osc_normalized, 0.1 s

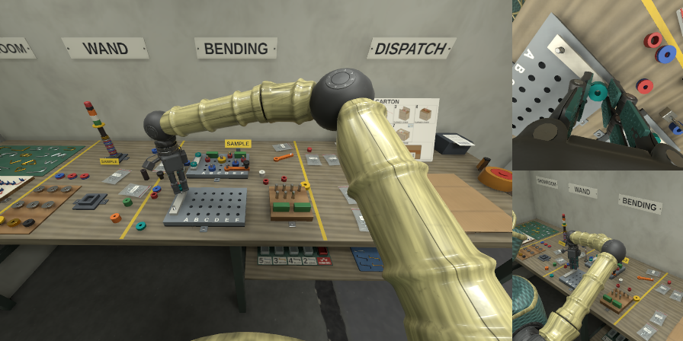R 630 352 856, 1 0 -100, 81 59 1, 26. Base. Head 7 37. Camera 137 10 1322, 79 10 -60, 12 -99 0

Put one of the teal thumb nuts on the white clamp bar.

[-0.001, -0.001, -0.011, 0.000, 0.000, 0.000, 0.97, 0.000, 0.000, 0.000, 0.000, 0.000]
